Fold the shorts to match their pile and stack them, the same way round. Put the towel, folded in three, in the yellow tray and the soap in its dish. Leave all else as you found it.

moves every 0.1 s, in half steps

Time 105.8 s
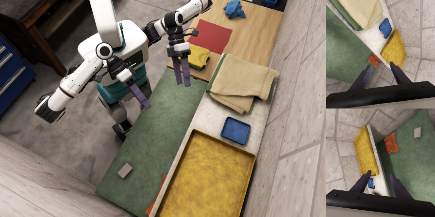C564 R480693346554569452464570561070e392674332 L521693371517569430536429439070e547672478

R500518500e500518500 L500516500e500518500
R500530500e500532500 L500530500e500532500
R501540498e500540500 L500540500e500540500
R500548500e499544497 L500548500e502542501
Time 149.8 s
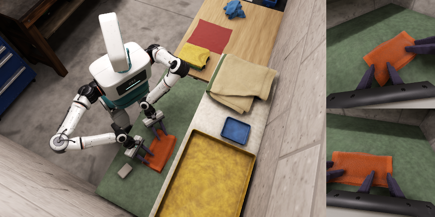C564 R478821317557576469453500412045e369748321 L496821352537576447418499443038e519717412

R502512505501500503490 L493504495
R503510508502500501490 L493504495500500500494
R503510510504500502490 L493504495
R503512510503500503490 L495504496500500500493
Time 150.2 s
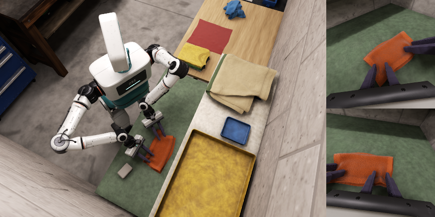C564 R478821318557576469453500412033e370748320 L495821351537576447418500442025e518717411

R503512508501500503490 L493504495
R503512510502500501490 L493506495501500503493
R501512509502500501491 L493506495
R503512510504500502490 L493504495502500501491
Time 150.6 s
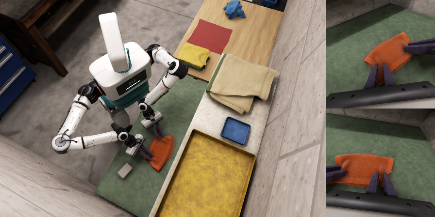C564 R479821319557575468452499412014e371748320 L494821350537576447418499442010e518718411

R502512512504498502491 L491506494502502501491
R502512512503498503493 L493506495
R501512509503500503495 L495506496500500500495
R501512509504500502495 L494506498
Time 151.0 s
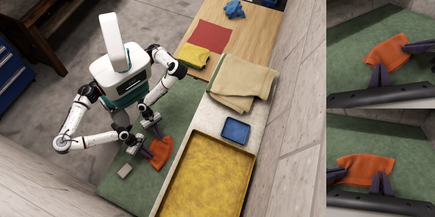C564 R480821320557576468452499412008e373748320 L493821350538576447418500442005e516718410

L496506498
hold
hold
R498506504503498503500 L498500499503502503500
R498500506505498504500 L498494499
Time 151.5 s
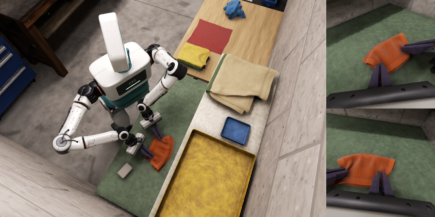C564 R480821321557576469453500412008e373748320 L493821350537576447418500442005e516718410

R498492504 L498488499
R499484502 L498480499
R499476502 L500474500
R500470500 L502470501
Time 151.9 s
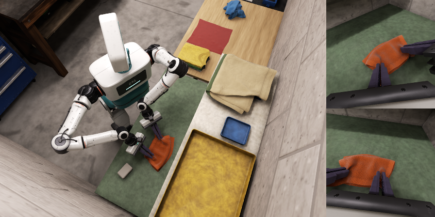C564 R480818321556577471453501412008e372746320 L492817350536577448418500443005e517715412

R500466500 L500466500
R500464500 L501464498
R500466500 L500466500
R500470500 L500470500
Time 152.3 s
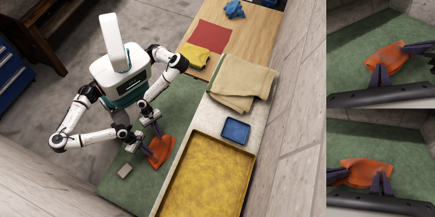C564 R480810321556577471453501412008e371742321 L492809349536577448418499443005e518711416

R500482500 L500482500
hold
hold
hold
hold
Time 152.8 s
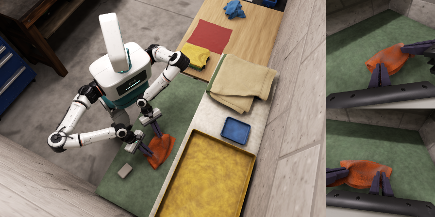C564 R480808321556577471453501412008e370742321 L492807349536577448418500443005e519710417

R501512498498500499500 L502514501
R502524496 L503530499498500499500
R503532499498500499500 L503538499
R501534498 L502536501
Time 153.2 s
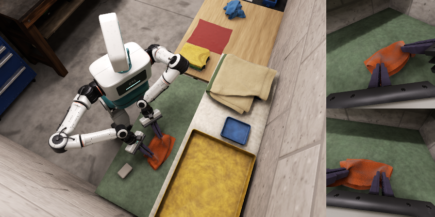C564 R480812321557577470453500412008e371744321 L493812349536577447418499443005e518713414

R500532500 L499532502
R500530500 L500530500
R500524500 L500524500
R500520500e507502499 L500520500
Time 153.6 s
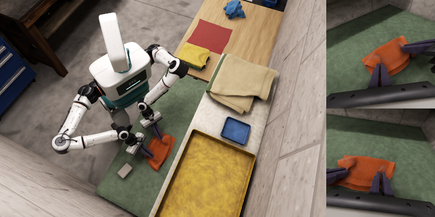C564 R480818320557577470453500412008e372747320 L493819349536577447418499443005e518717411

R500514500 L500514500
R500510500 L500512500
hold
hold
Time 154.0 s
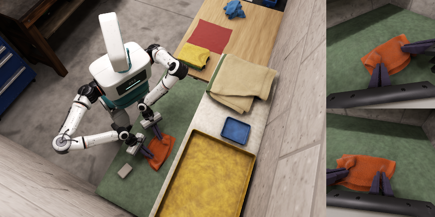C564 R480820320557576469453500412008e373747320 L493821349537576447418499443005e517718410

hold
hold
R500504500
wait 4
L500502500503500499510
L502502501503500499509
L503502503500500500516
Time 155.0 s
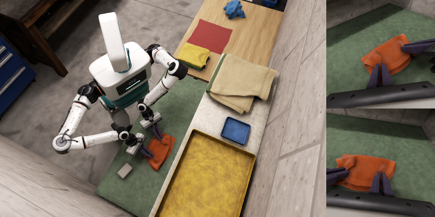C564 R480820320557576469453500412008e373747320 L493821349537576447418500443015e517718410

L505502504
L507502505500500500514
L507502503
L507502503502500501521
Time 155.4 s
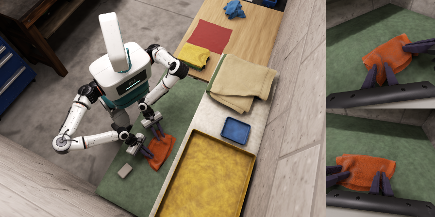C564 R480820320557576469453500412008e373747320 L494821350537576447418500443035e518718410

L507500503
L507502505500500500507
L507504505
L507504505500500500507
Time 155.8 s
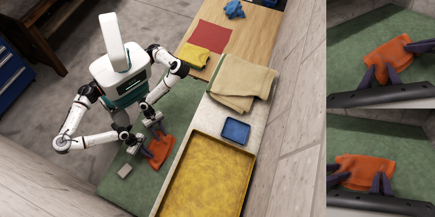C564 R480820320557576469453500412008e373747320 L495821351537576447418500443049e519717411

L509502506
L507502505500500500506
L507504503
L506504502
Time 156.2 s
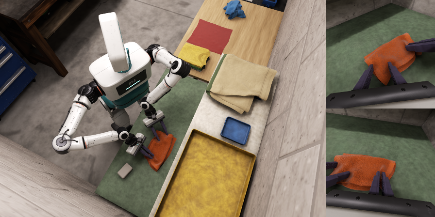C564 R480820320557576469453500412008e373747320 L497821352536576446418499443055e520717412

L506504502
L506502502
hold
L504504502
hold
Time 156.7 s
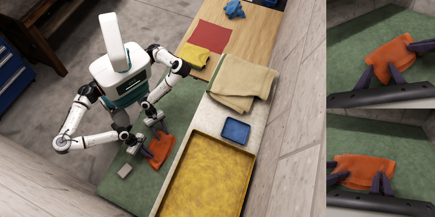C564 R480820320557576469453500412008e373747320 L497821353536576446418499443055e521717413

hold
L501488498503500499503
L502476494504498500500
L500482483
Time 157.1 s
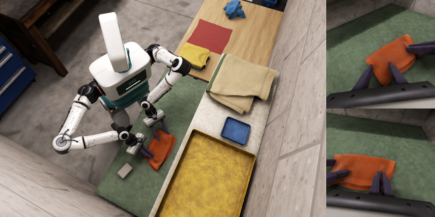C564 R480820321557576469453500412008e373747320 L498818352537577448418500442058e521716414

L499494476500500500497
L499508482
L501514492
L501512498
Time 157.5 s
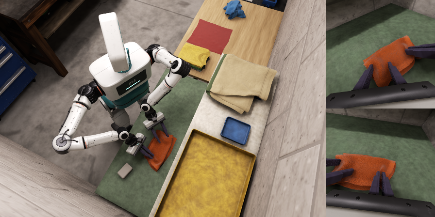C564 R480820320557576469453500412008e373747320 L498820349537577448418500443055e520717412

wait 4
L500500500500500500503
hold
hold
L498486499500504500500
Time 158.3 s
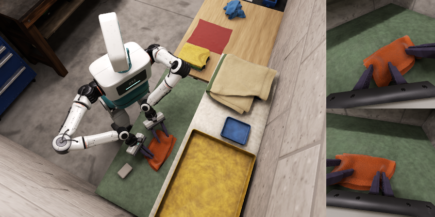C564 R480820320557576470453500412008e373747320 L497820349537577448418500443058e520717412

L496472498500510500497
L493476495500512500500
L493490491500512500500
L495506491500510500500
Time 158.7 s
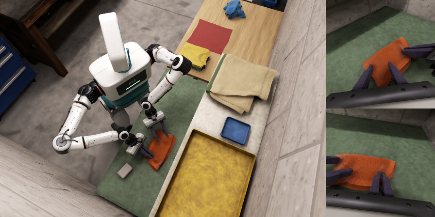C564 R480820320557576469453500412008e373747320 L496815348533577445414501450055e522714415

L498516495
L499520497500502500500
L500520500
L500512500
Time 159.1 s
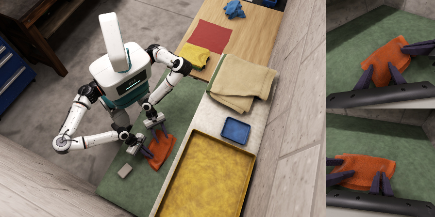C564 R480820320557576470453500412008e373747320 L496819347531577444412501452055e522717414

L500504500500500500503
L500502500
hold
hold
hold
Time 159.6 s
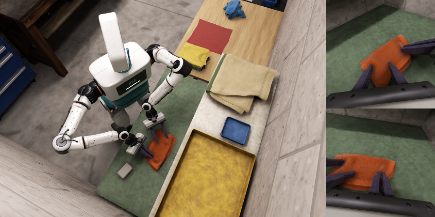C564 R480820320557576470453500412008e373747320 L496820347531577444412501452058e522717413

L500502500499500502497
hold
hold
hold
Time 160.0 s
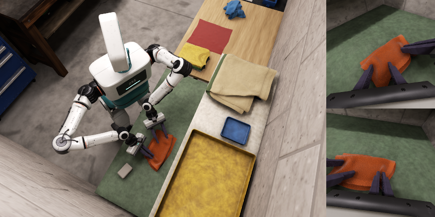C564 R480820320557576470453500412008e373747320 L496820347531577444412500452055e523717414

L500502500
L500504500
L500506500
L501506498
hold
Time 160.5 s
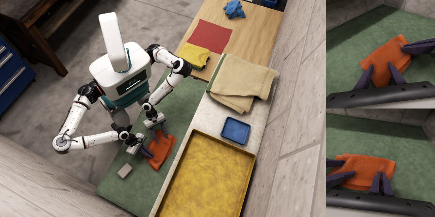C564 R480820321557576469453500412008e373747320 L496820347531576443412500452055e523718413

L500506500
hold
L500506500502500501500
hold
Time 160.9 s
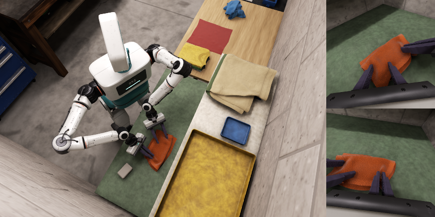C564 R480820321557576469453500412008e373747320 L496821347531577444412500452055e522718413

hold
L500506500
hold
L500508500
L500508500500500500494
hold
L498506499501500503490
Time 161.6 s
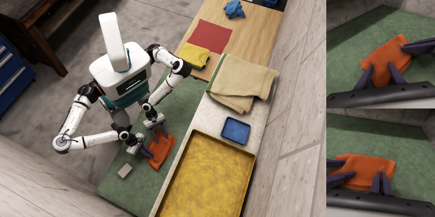C564 R480820321557576469453500412008e373747320 L496821347532576443412501452055e522718413

L494508498501500503490
L493508497502500501490
L493506497502500501491
L491506496501500503490
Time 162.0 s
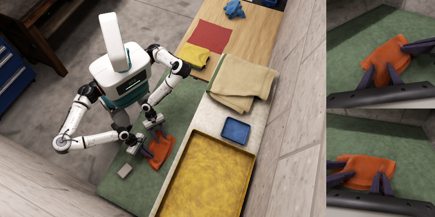C564 R480820321557576469453500412008e373747320 L495821347532576444413501452045e521718412

L491508496501500503490
L491508496
L491508496501502503490
L491508496501502503490
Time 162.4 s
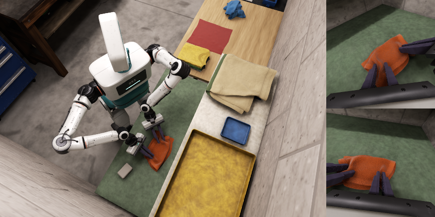C564 R480820321557576469453500412008e373747320 L494821346532576444413501452028e520719411

L491508496501500503490
L489508495501500503490
L491508496501502503491
L492508499501502503492
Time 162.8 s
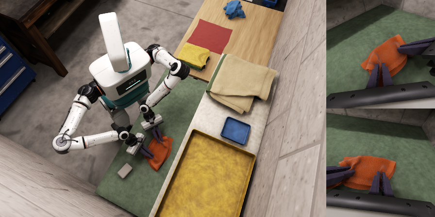C564 R480820321557576469453500412008e373747320 L492821345532576444412501452012e520719411

L494510500502500501494
L494510500502500501495
hold
hold
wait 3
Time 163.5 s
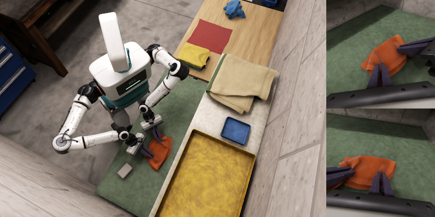C564 R480820321557576469453500412008e373747320 L492821345532576444413501452008e519719410

R498500499 L496504500500502504500
R498496499 L496498500
R500490500502500501500 L497490501502500505500
R500480500 L497482501
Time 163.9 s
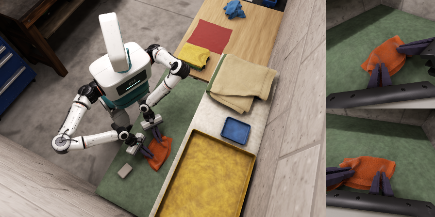C564 R480819321557577470453500412008e372747320 L491819345530577444412499452008e520718411

R500472500 L498474499
R500468500 L498468499
R500466500 L500466500
R500466500 L502464501
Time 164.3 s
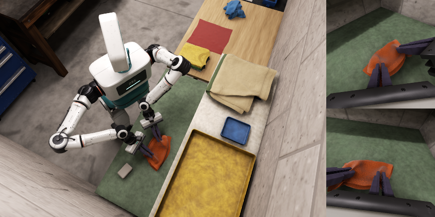C564 R480812321557577470453500412008e371744321 L491812345530577444412499452008e521714414

R502466501 L500466500
R502470501 L501470498
R500482500 L501482498
hold
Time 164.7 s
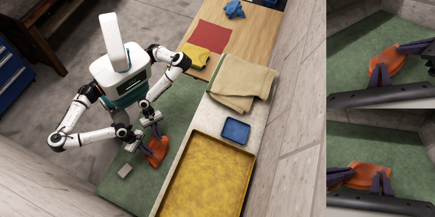C564 R480806321557577470453500412008e370741321 L491807345530578444412499452008e521711417

hold
L500500500
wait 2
R500494500e502488501 L500494500e496490500
R500482500e502476501 L500482500e496478500
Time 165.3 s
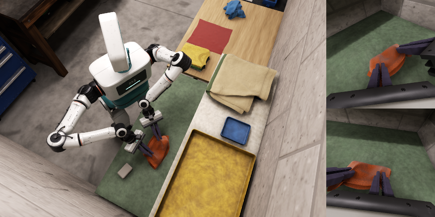C564 R480805320557577470453500412008e370740321 L491806345530577444412499452008e521710417

R500468500e503466499 L500468500e498468499
R500458500e503460499 L500458500e500460500
R500450500e500454500 L500450500e501454503
R500448500e500454500 L500448500e500454504
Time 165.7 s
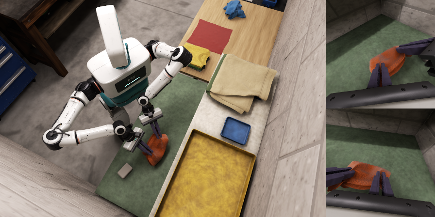C564 R480795321557577470453500412008e370731322 L491796345530577444412499452008e521701418

R500454500e500456500 L500454500e501458503
R500460500e500460500 L500460500e500460500
R500460500e500460500 L500460500e500460500
R500460500e500460500 L500460500e500460500
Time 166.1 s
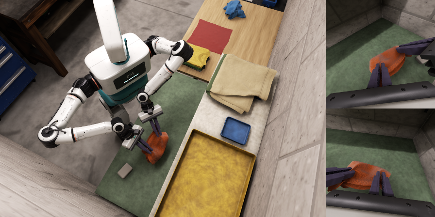C564 R480786321557577470453500412008e370722322 L491786345530577444412499452008e521692418

R500460500e500460500 L500460500e500460500
R500462500e500460500 L500460500e498460499
R500462500e503462499 L500462500e499460497
R500460500e501458498 L500460500e499460497
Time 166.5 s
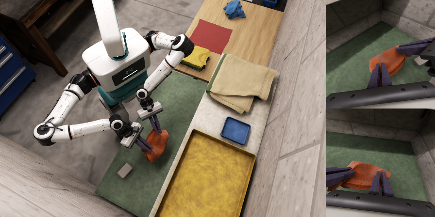C564 R480777321557577470453500412008e370713322 L491778345530577444412499452008e521683418

R500458500e500456500 L500458500e500458500
R500458500e500458500 L499460502e500460500
R499466502e503462499 L500466500e499462497
R500476500e503468499 L500476500e499470493
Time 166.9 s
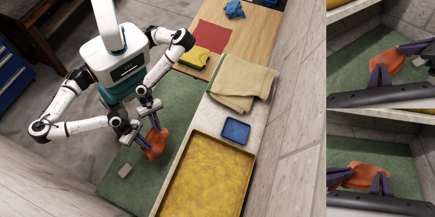C564 R480769321557577470453500412008e370704322 L491769345530577444412499452008e521674418

R500490500 L500490500
L500498500
hold
hold
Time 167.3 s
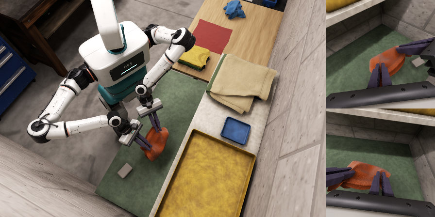C564 R480768321557577470453500412008e371702321 L491769345530577444412499452008e521672417

hold
hold
hold
hold
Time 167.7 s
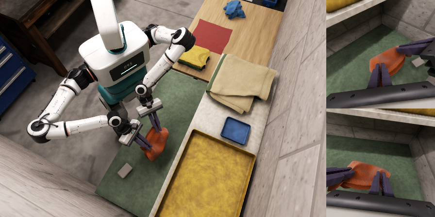C564 R480768321557577470453500412008e371702321 L491769345530577444412499452008e521672417

hold
hold
hold
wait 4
B500500501
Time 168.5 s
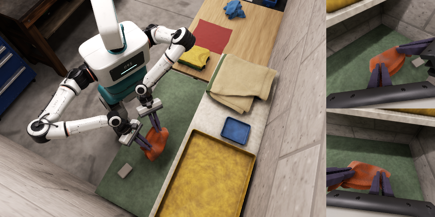C564 R480768321557577470453500412008e370702321 L491769345530577444412499452008e521672417

B500500511
B500500525
L502500501 B500500534
B500500529
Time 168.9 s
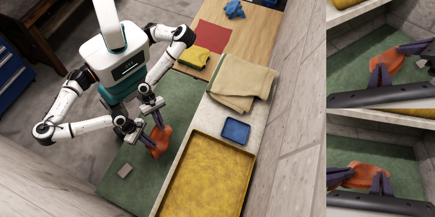C564 R487768324558577474458500409008e378702318 L497769349533577446416499447008e523672423

B500500515
hold
hold
hold
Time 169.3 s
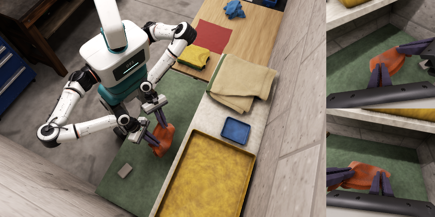C564 R491768325559577475461500408008e382702317 L500769351534577447417499444008e523672426

hold
R500500500
hold
hold
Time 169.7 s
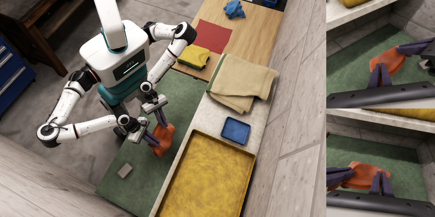C564 R490768325559577475461500408008e382702317 L500769351534577447417499444008e523672426

hold
hold
hold
R497470497498502495500 L497470497495502496500
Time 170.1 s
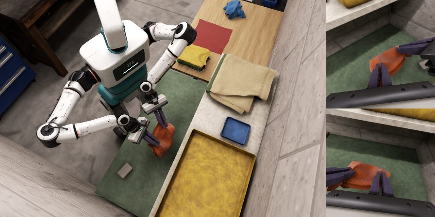C564 R491768325559577475461500408008e382702317 L500769351534577447417499444008e523672426

R491442494495504491500 L497440492491504494500
R488430493495504491500 L495428491490504494500
R490430492496502490500 L495430491490502494500
R492432493496504490500 L496430490490502494500
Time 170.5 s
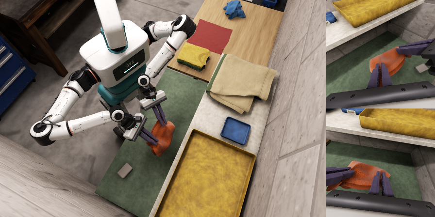C564 R489754324564572471458500409008e375700319 L499755349536572441415499447008e522666431

R492434493494504489500 L496430490490504492500
R490432492494504489500e476484512 L497430490490504492500e489470528
R491432490496504490500 L496430488490504494500e489472528
R497428481496506490500 L500428478490504494500e494478526
